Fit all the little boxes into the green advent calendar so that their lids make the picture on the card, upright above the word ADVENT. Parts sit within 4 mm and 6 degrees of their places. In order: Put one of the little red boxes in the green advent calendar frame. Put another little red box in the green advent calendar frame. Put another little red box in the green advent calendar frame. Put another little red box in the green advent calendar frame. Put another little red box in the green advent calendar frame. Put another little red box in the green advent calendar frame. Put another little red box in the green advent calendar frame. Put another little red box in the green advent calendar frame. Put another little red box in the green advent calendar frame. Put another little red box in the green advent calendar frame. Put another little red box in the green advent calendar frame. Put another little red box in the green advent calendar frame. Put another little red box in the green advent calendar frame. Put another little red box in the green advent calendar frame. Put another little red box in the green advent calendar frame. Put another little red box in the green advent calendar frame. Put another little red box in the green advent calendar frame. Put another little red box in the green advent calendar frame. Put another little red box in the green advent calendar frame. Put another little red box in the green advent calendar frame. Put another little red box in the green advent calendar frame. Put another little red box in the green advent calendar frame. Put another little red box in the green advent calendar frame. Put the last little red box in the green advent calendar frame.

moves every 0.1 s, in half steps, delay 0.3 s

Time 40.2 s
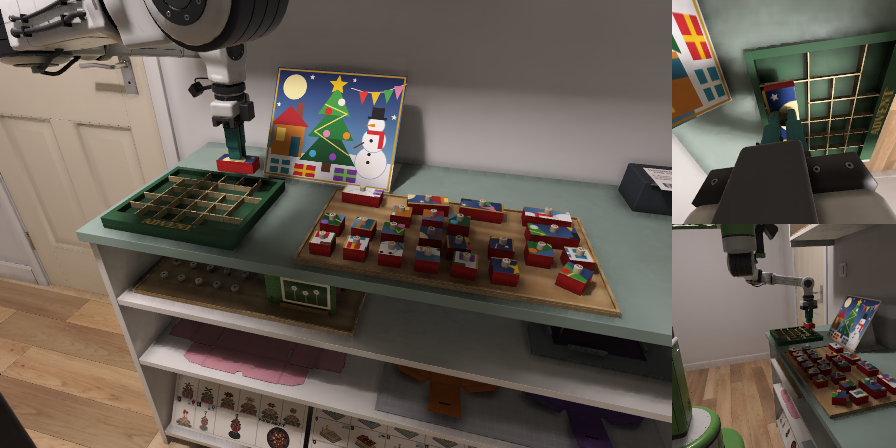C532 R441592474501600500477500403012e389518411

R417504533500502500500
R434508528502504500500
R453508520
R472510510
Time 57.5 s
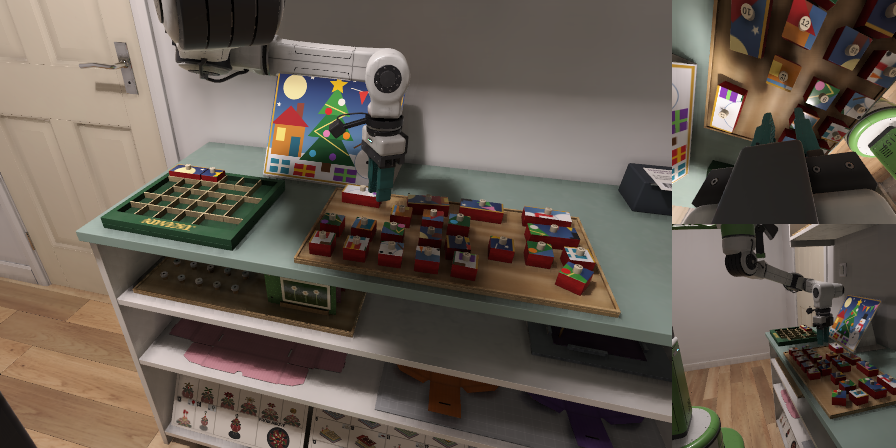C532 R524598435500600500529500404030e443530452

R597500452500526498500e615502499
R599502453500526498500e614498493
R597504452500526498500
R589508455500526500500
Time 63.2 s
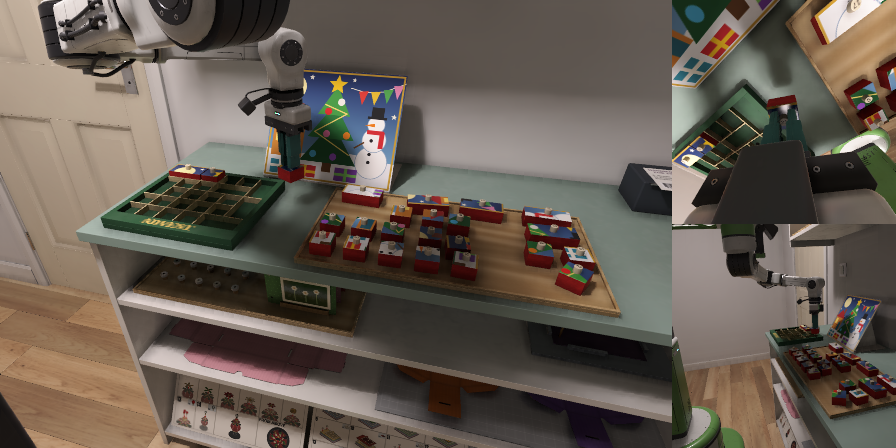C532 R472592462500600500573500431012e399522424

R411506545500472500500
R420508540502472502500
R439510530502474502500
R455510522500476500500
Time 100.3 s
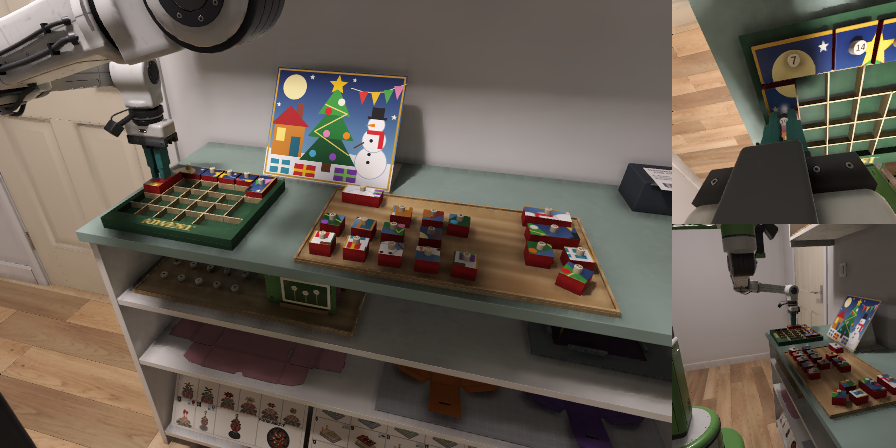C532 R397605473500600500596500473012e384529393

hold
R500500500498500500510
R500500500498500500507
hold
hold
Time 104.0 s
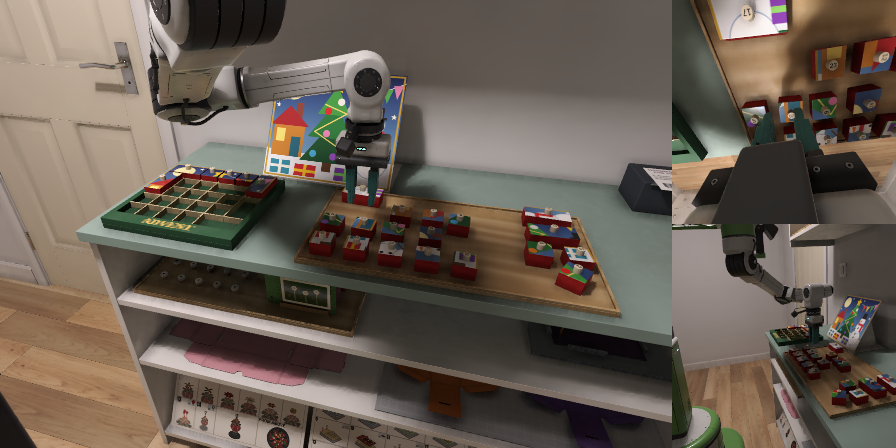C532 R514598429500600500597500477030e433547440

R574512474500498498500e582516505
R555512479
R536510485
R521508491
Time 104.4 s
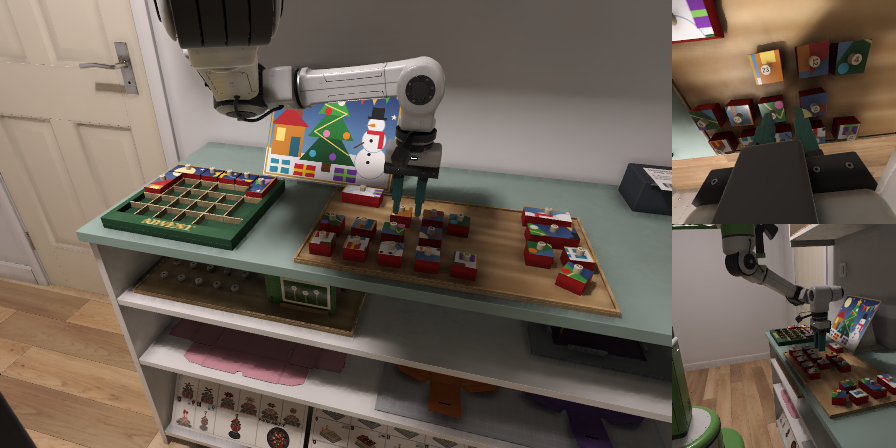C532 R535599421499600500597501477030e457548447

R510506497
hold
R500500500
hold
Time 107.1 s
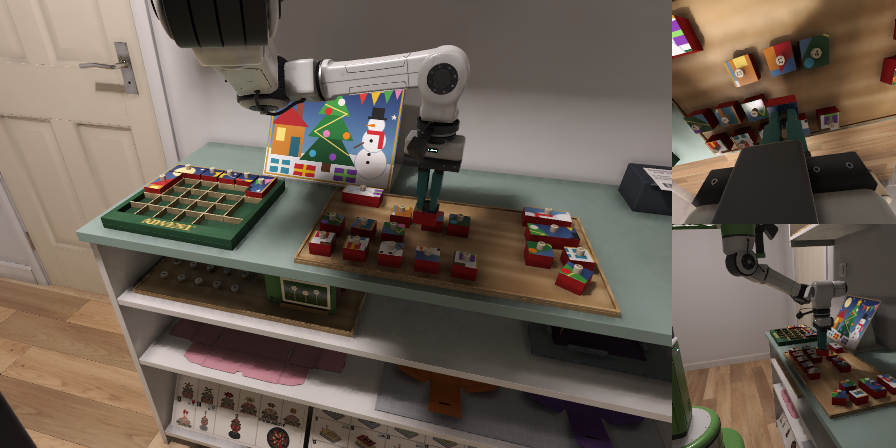C532 R540593418500600500593499463012e465545449

R399498543500528500500e382458478
R397498543500530500500
R399500543500530502500
R399500543500528502500
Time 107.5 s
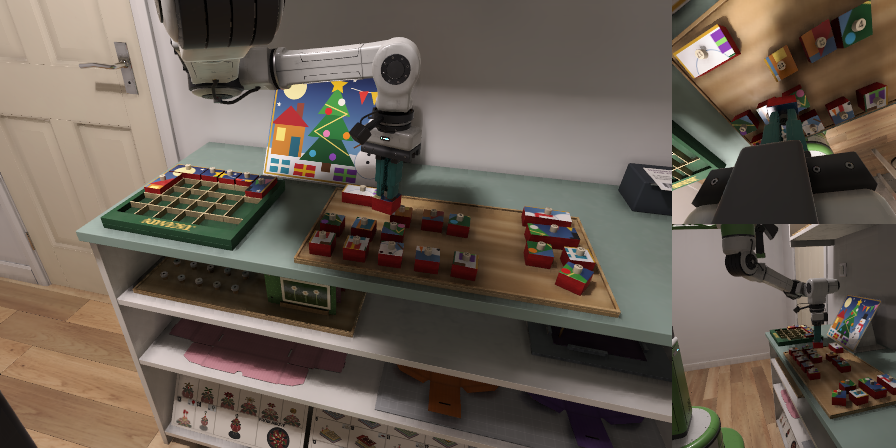C532 R521592427500600500582500443012e444539448

R399498543500528500500
R399498543500530500500
R399500543500530500500e416454436
R399500543500530502500e426454438
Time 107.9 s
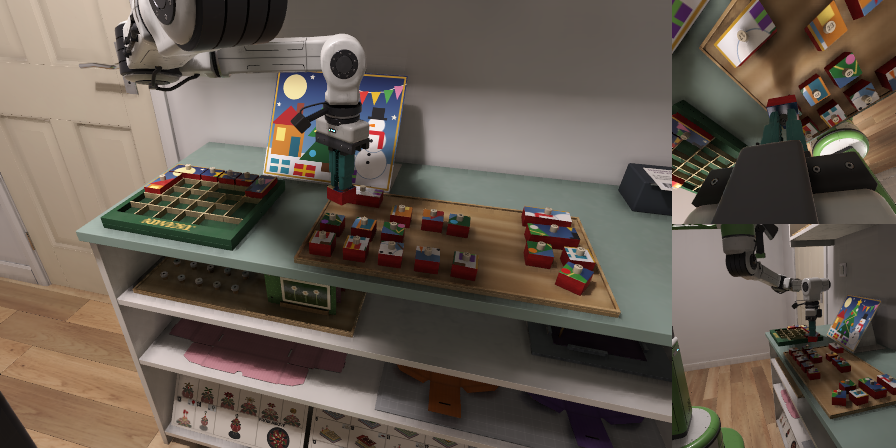C532 R499592436500600500568500427012e419531440

R399500543500528502500e434458437
R399500543500528500500e442468434
R399500543500530500500e449498427
R399498543502530500500e459504430
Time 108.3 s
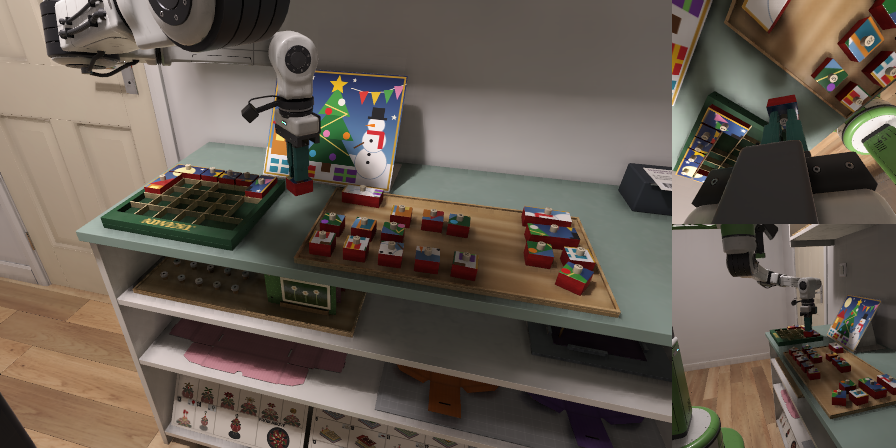C532 R478592446500600500551500414012e401522426

R399498543502530500500e467488443
R399500543500530500500e474476456
R399500543500530500500
R399500543500530500500
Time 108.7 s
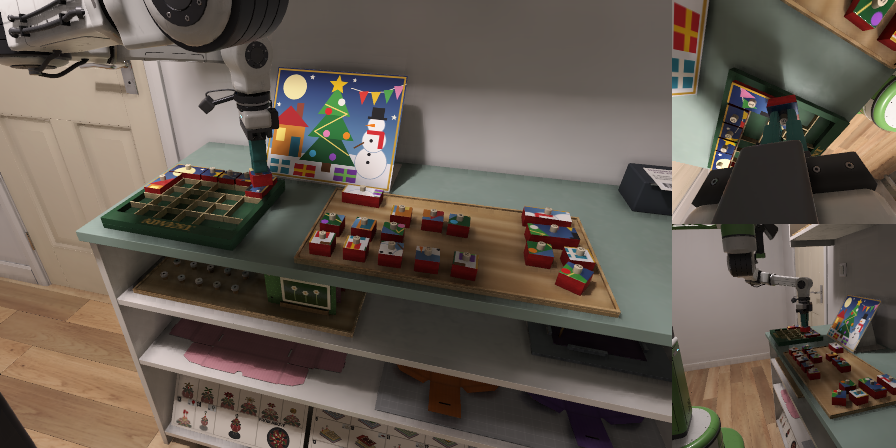C532 R456592455500600500531500405012e390519411

R399500545502530502500
R401502543502528502500
R408506538500528500500e495494489
R419510534500530500500e499498496
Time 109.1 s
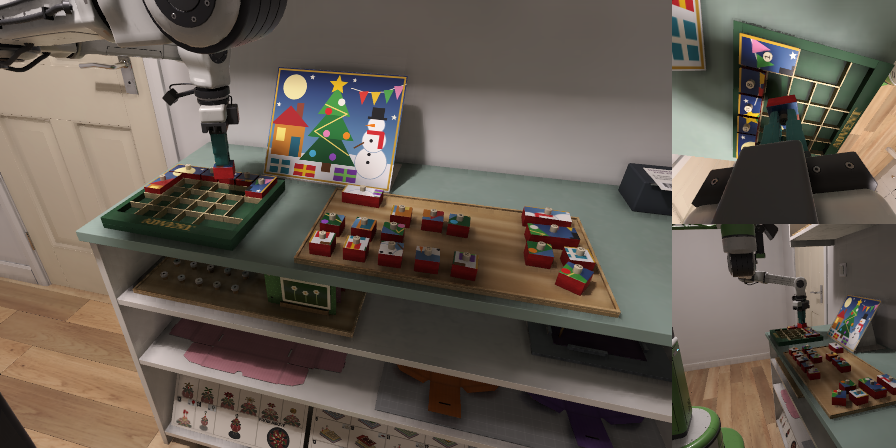C532 R434592465500600499510499400012e385515402

R436510528502530500500e500500500
R455510520502528500500
R472508512500524502500
R487506506500518502500
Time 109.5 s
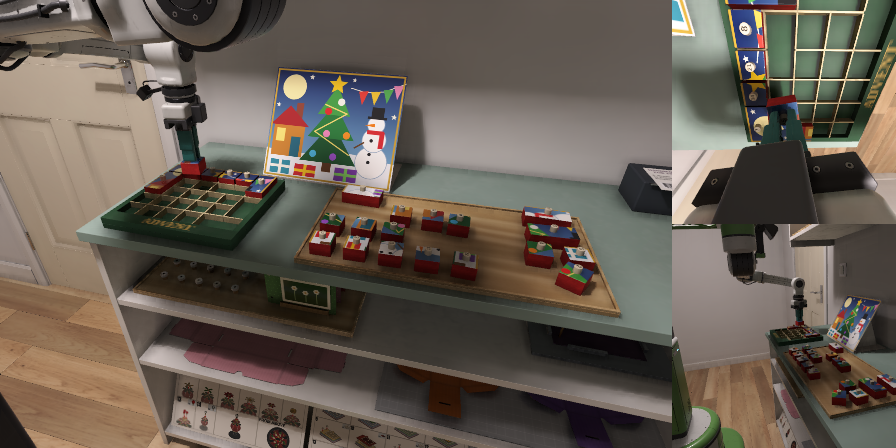C532 R416593473500600499488499401012e383514400

R496502503
R498500502
R500500500
hold
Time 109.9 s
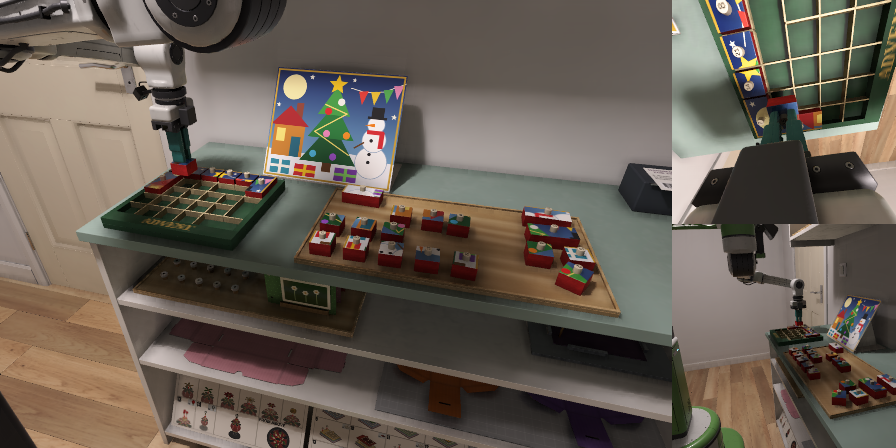C532 R410595475499600500473499404012e384515400

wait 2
R500510500
R498520502
R498526502
R500526500
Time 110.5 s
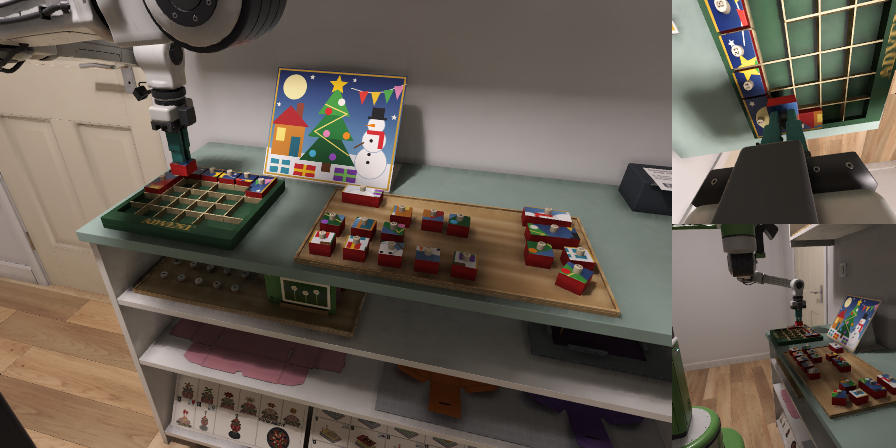C532 R410595475499600500473500404012e384515400

R500526500
R498522500
R500520500
R500518500
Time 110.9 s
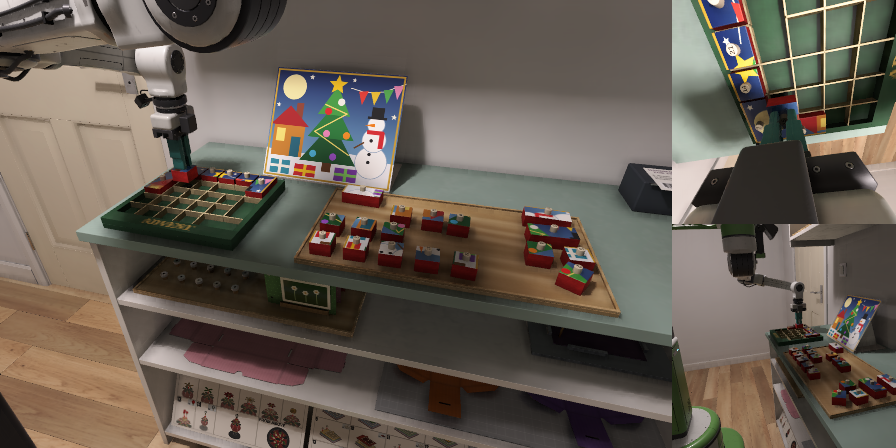C532 R410600476500600500473500404012e385518401

R500514500
R500508500
hold
hold
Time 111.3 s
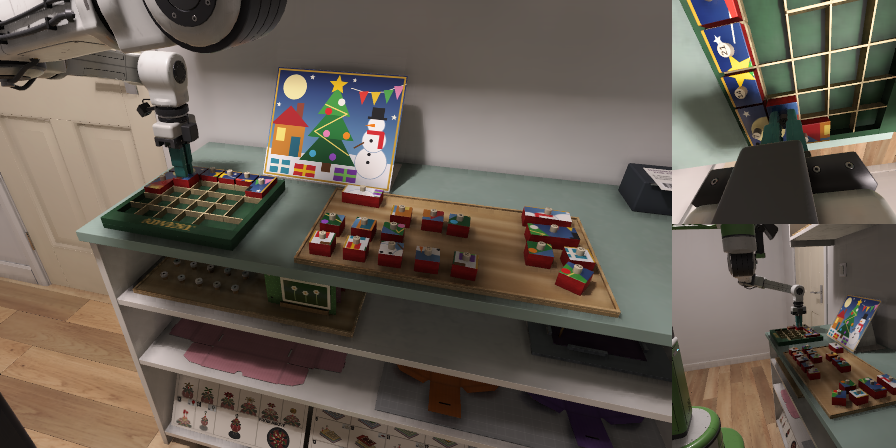C532 R410605476499600500473499404012e385521401

hold
R500500500500502498510
R500500500500502498507
R500500500500500500500
hold
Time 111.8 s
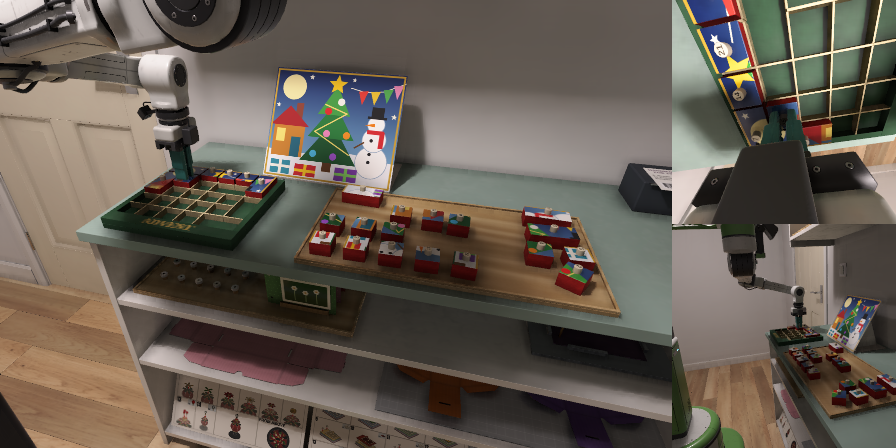C532 R410606476499600500473500404012e385522401

hold
hold
R500492498500500500511
R500478498500502500500
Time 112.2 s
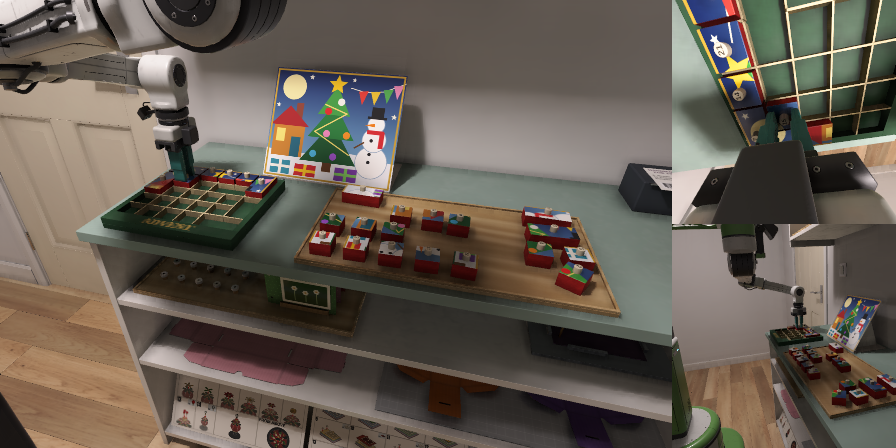C532 R410606476500600500472500404022e385522401

R508468497500504500500e494476497
R521464491500506500500e494470499
R543470479500506500500
R564480470500506500500
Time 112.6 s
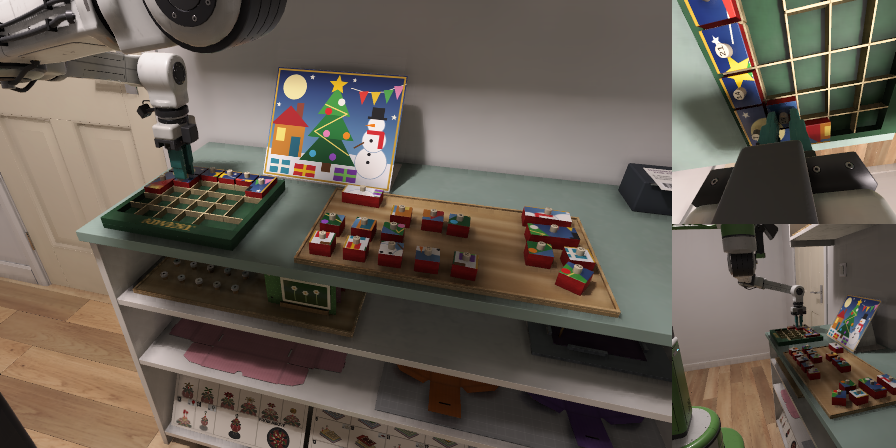C532 R410604476500600500472500404022e385521401

R584490463500506500500
R595494456500506500500
R599498453500508500500e508502517
R601500453498508498500e511500526
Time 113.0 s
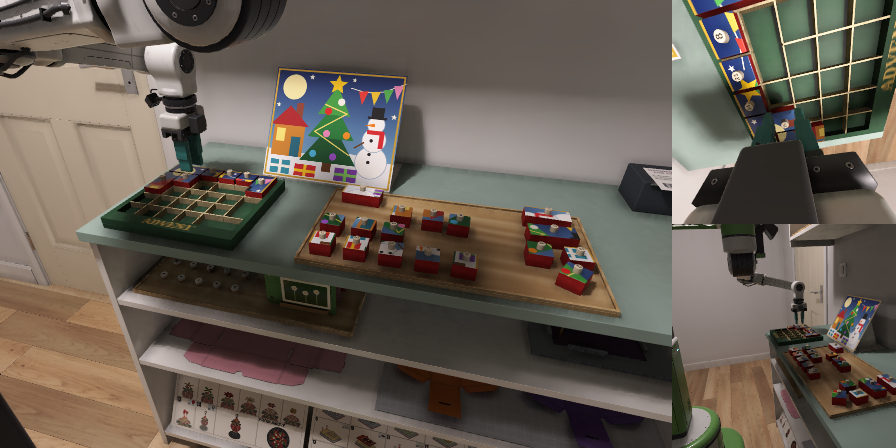C532 R418598472500600500468500405030e384517400

R603500455498506498500
R603500453500506500500
R603500453500508500500
R601498453500508500500
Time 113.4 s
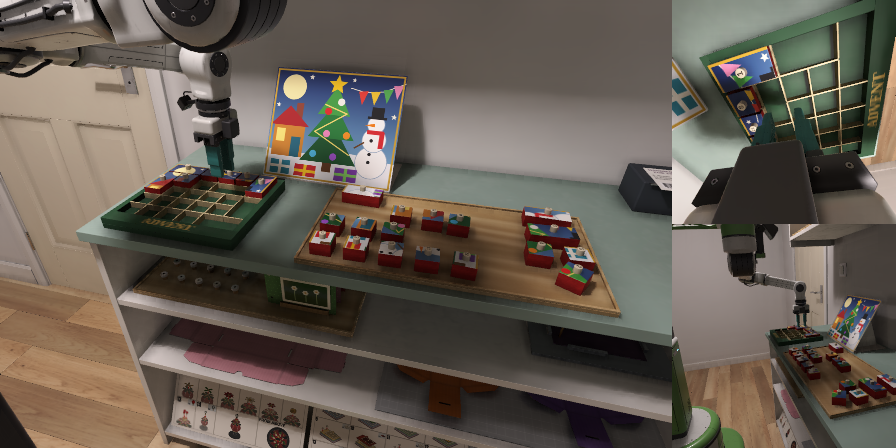C532 R439598462500600500463500407030e385517403

R601498453500506500500
R601500453498506500500e544522562
R601500455498508500500e555520570
R603500453500508500500
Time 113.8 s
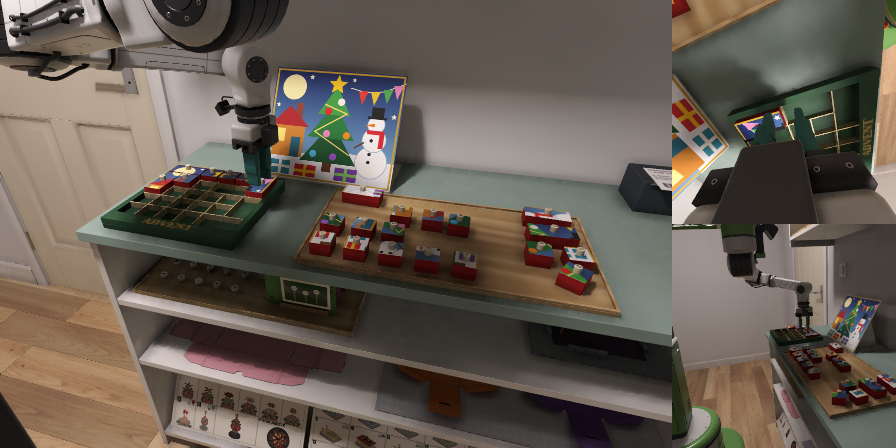C532 R461598452500600500458500409030e391520413

R603500453500506500500
R601498453500506498500
R601498453500508498500
R601500453500508500500
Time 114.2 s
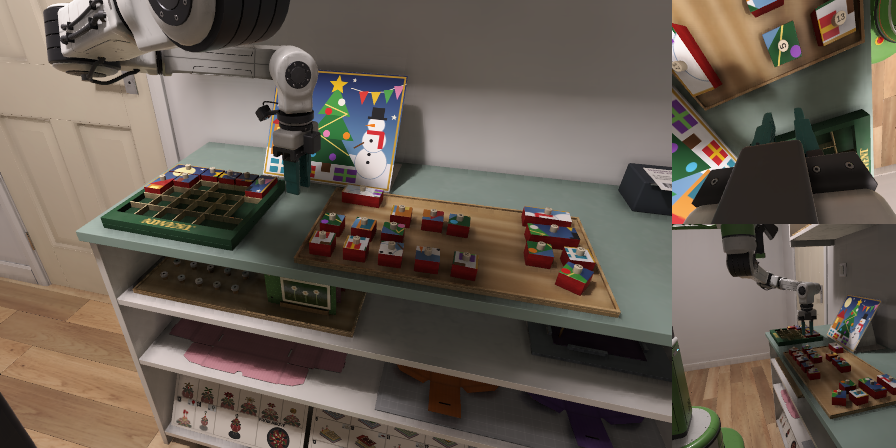C532 R483598442499600500453500412030e403525427

R603500453500506500500
R601500453500506500500
R601500453500508500500
R601500453500508500500e623520532
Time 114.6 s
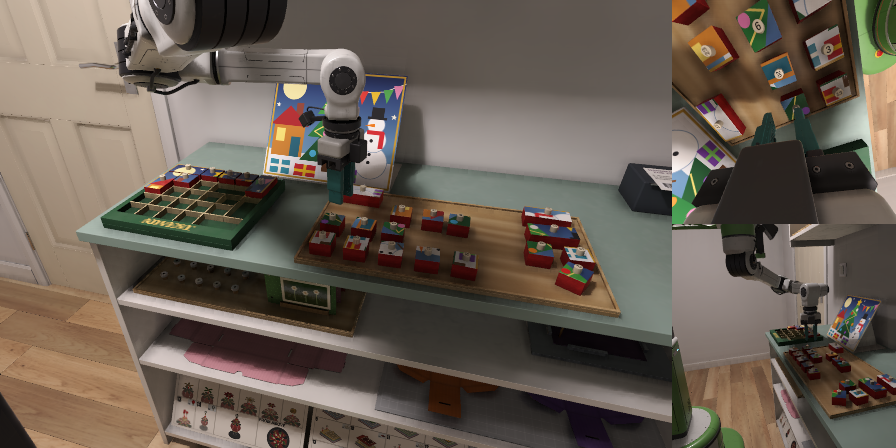C532 R504598432500600500449500414030e423533441

R601498453500506498500e624516522
R601498453500506498500e623516512
R603500453500508500500e622514506
R601500453498508500500e622510496
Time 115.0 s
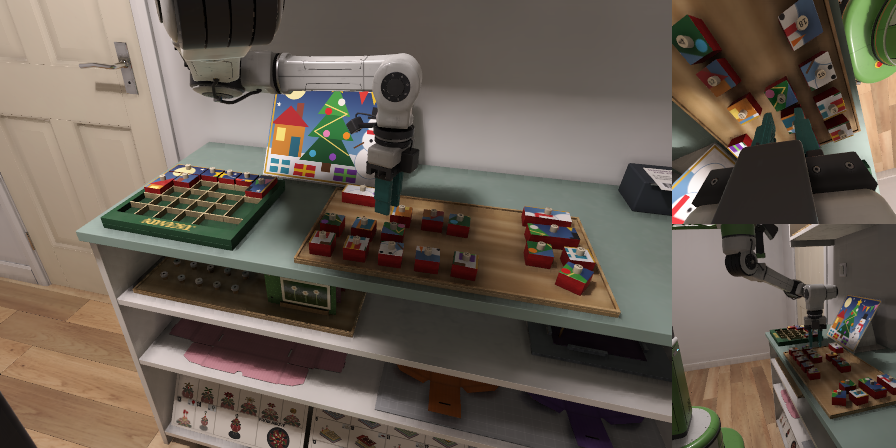C532 R526598422499600500444500417030e449539449

R601500453500506498500
R601498455500506498500
R603498453500508498500
R601500453500508498500
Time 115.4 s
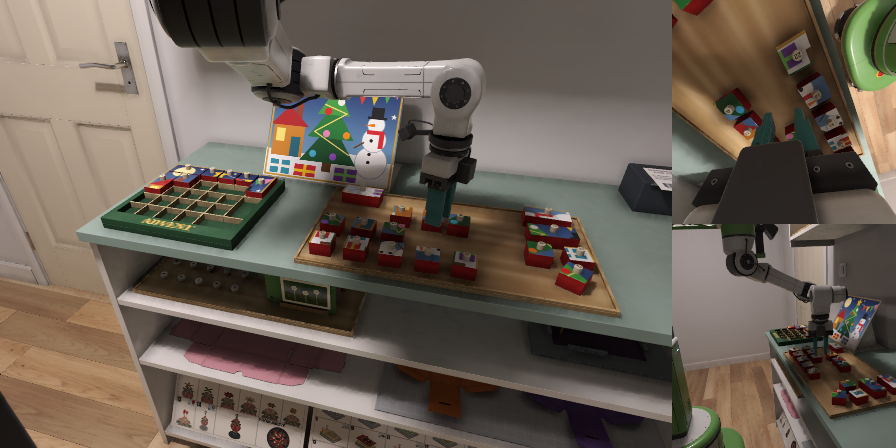C532 R548598411499600500440499420030e476542451

R601502453500506498500e606490464
R601502455500506500500e602486459
R598504459500506498500e593488454
R590510461500508498500e581490452
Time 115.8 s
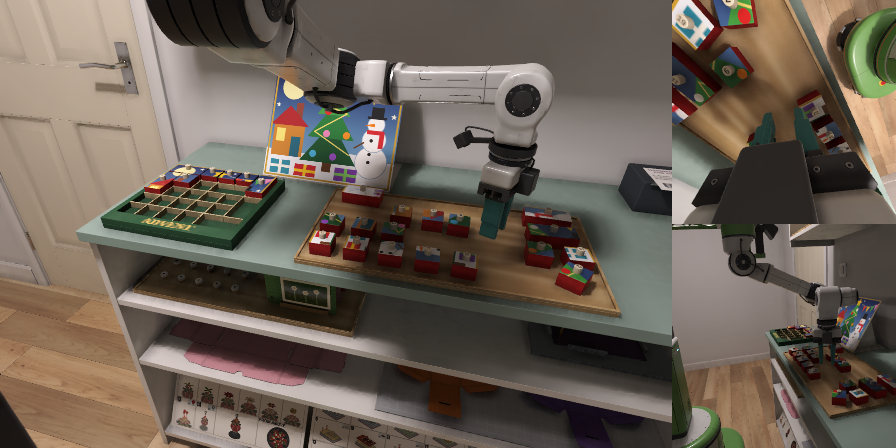C532 R570598401500600500436500423030e500543445

R575512468500508498500e564492458
R555512477500508498500e547494466
R538510487500506498500
R523508493500504498500
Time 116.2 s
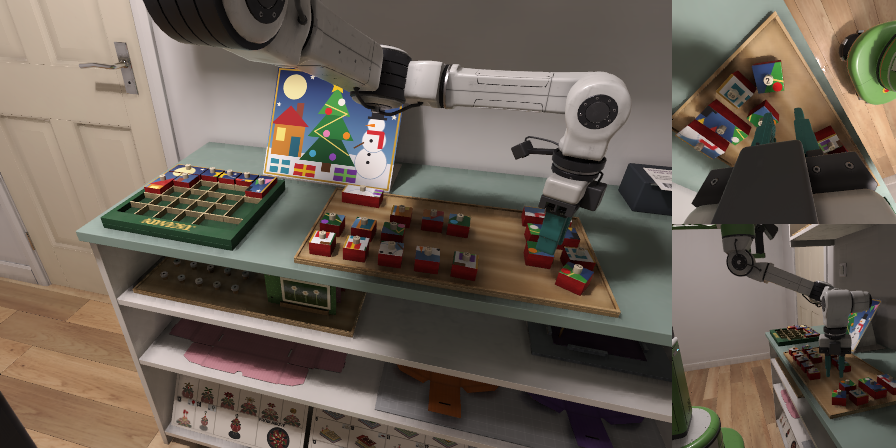C532 R590599392499600500433499426030e520540435

R511506495
hold
hold
hold
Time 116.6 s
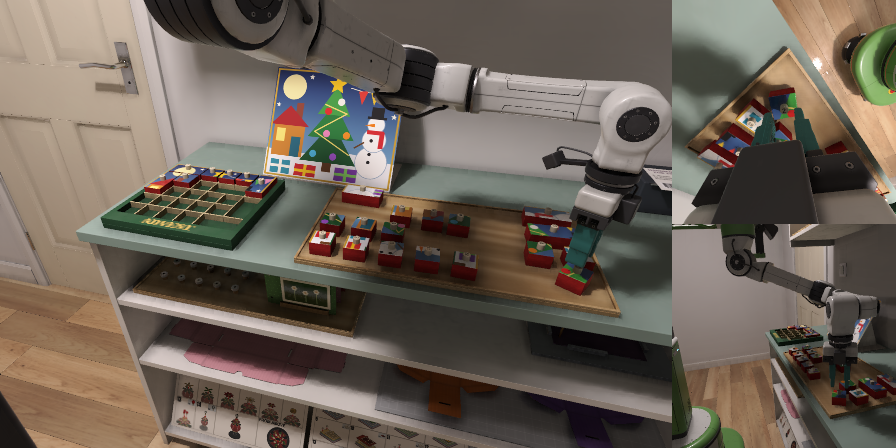C532 R599601388499600500429499429030e528539429

hold
hold
R500500502
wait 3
R498514498
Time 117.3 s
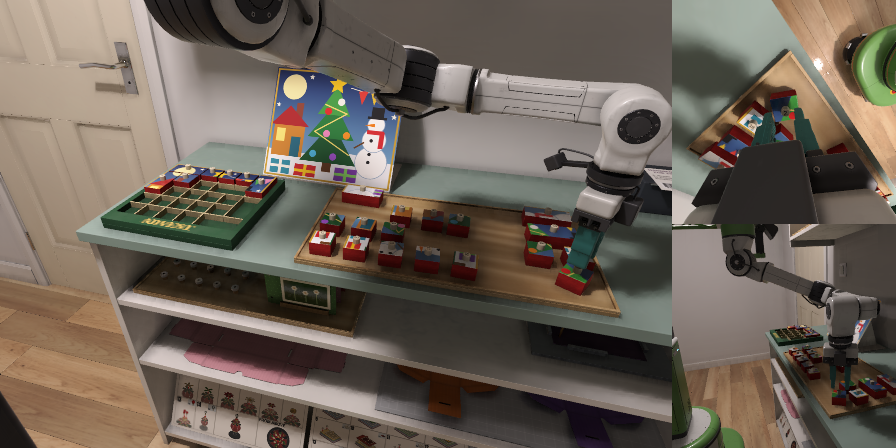C532 R600602388500600500429500429030e528539429

R498526498
R498524498
R500514500500500500470
R500508498
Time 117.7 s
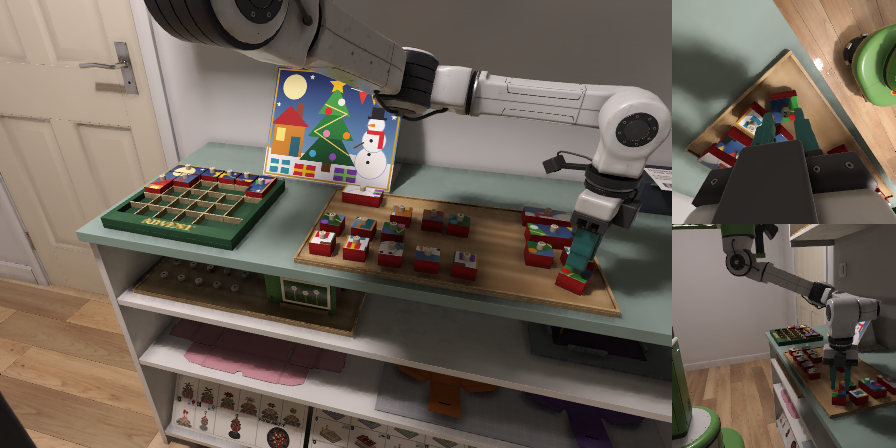C532 R599604387500600500429500429030e528540429

R500504498
hold
hold
hold
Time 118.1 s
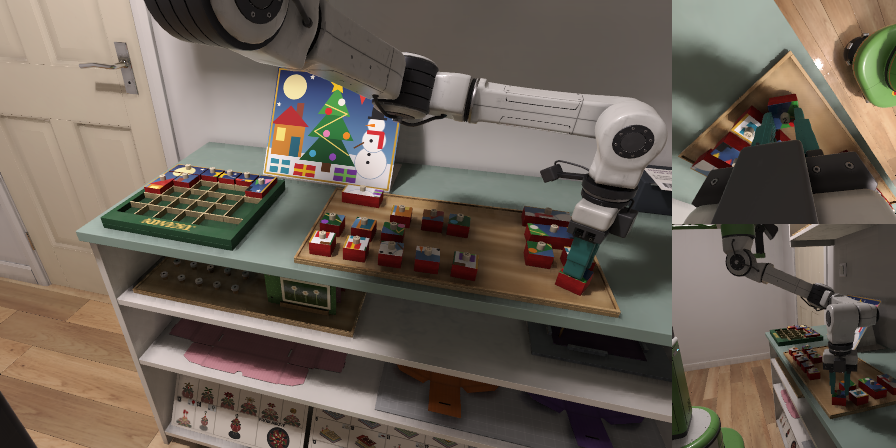C532 R600607387500600500429500429030e528542428

hold
hold
hold
R498482500
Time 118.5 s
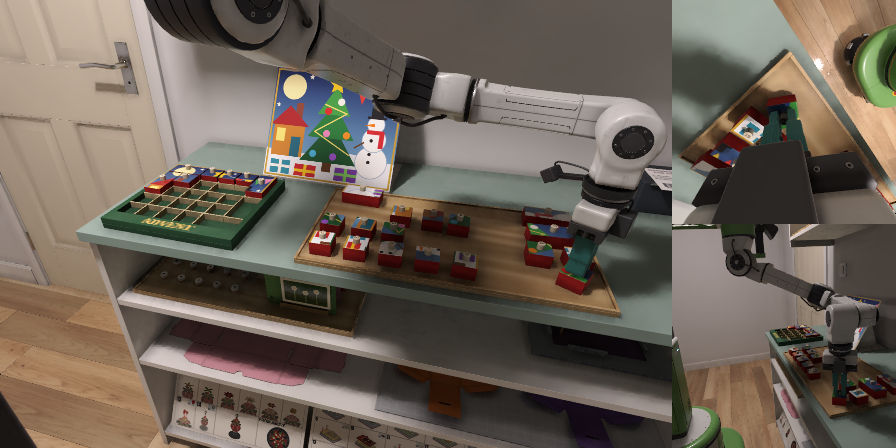C532 R600607387500600500429500429012e528542428

R498464500
R500452502500496500500
R498448502500488500500
R485450506500480500500
R470460514500474500500e478488525
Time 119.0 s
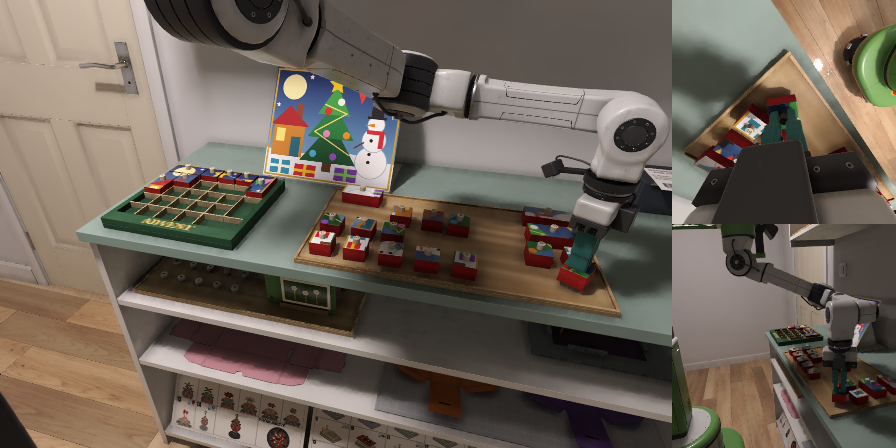C532 R599603387500600500429500429012e528541429

R446474527500472502500e457496537
R427486535500472502500e436508544
R412494541500470500500
R403498546500470500500
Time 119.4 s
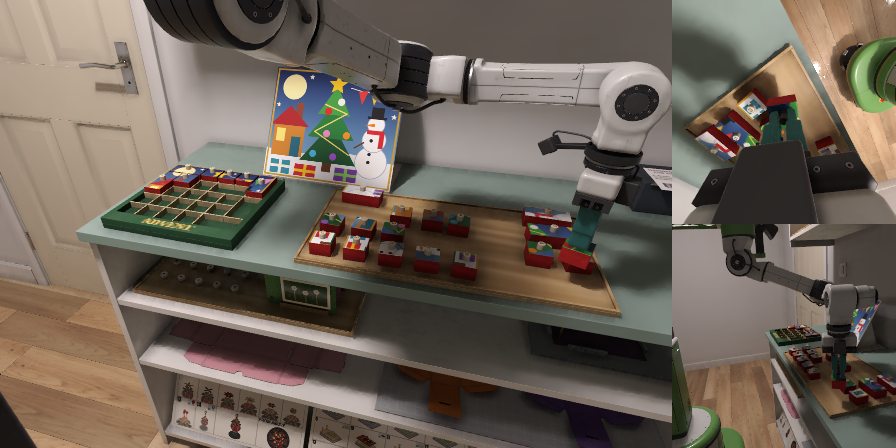C532 R596593389501600500439500421012e526538432

R397500547500470502500
R397500547500470502500e395518534
R399500547500472502500e394496536
R399500549500472502500e392480536
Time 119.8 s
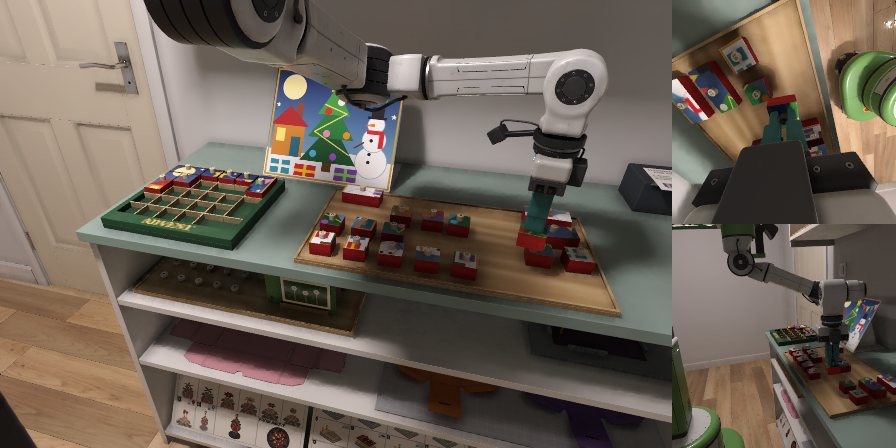C532 R578591397501600500458500409012e509541442

R397500549500470502500e386488525
R397500547500470502500e381500513
R397500547500470502500e377504502
R397500549500470502500e374502491
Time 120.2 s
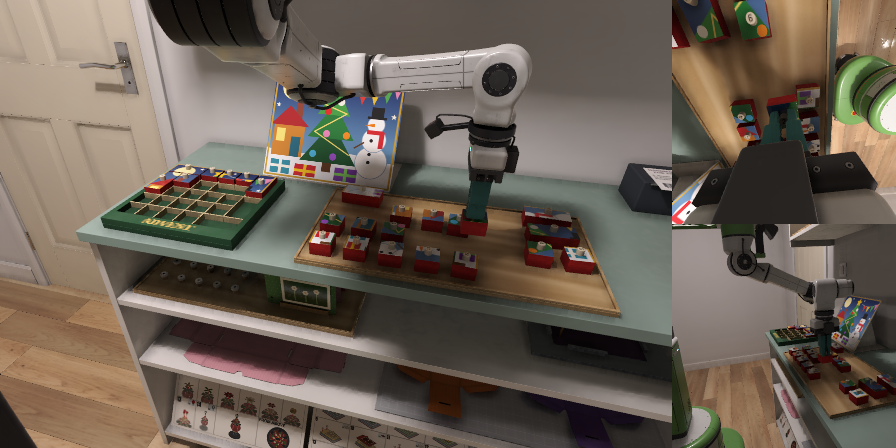C532 R557591408501600500478500402012e486541450

R399500549500472502500e373498483
R399500547500472502500e372494475
R399500547500470500500e375488465
R399500547500470500500e379488456
